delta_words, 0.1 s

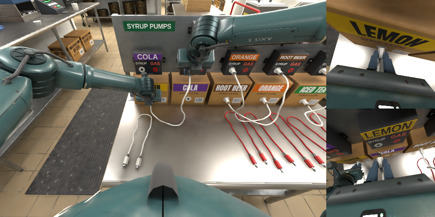R 103 273 468, 1 81 58, 100 -1 0, 16. L -64 467 513, -1 83 56, 100 1 0, 16. Base. Head 0 46. Camera 520, 0 71 70, 100 0 0

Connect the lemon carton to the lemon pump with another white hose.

R down 2 away 2 tipaway 0 close 16 L left 1 up 1 away 16 tipaway 2 cw 1 tipright 4 close 16 E500500
